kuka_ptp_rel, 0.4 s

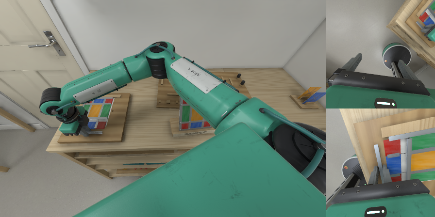R joints 89 -2 -100 84 -90 79 22, 519 149 34, 0 0 -100, 90 -44 0, 14. L joints 126 83 -99 127 110 -108 47, 384 402 274, 0 0 -100, 0 -100 0, 110. Torso joints 583. Base. Head -28 52. Camera 121 -32 547, 54 -29 -79, -47 -88 0

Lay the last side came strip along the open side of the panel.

R: PTP_REL {A1 0.81, A2 -0.32, A3 0.68, A4 0.83, A5 0.58, A6 0.72, A7 1.02}
